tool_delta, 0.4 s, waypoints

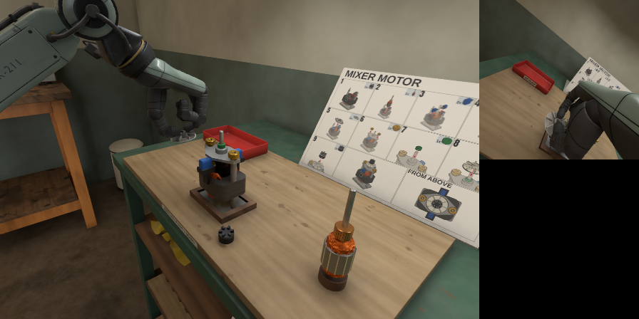R -112 196 524, 8 100 5, 79 -9 61, 2, tips 22 40 129, 25 67 131, 8 54 76, -14 52 68. Camera 350, 1 43 90, 100 -2 0

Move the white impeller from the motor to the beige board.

R530480588500501500498t501508496i501492496m500500500r500500500
